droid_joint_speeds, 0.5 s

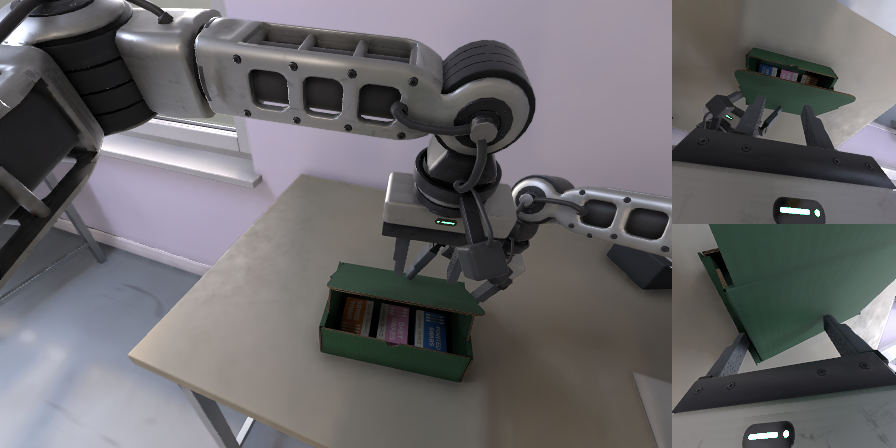R joints 87 29 -104 79 -70 57 41, 510 -64 112, -1 41 -91, -1 91 41, 104. L joints 106 13 -95 101 -85 86 89, 403 -17 253, 18 0 -98, -2 100 0, 51. Torso joints 420. Base. Camera 121 22 526, 76 20 -62, 25 -97 0

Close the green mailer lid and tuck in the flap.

[0.00, 0.00, 0.00, 0.00, 0.00, 0.00, 0.00, 0.05, -0.13, 0.00, -0.12, 0.16, -0.16, -0.13, 0.18, 0.54, 0.000, 0.000, 0.000, 0.000]
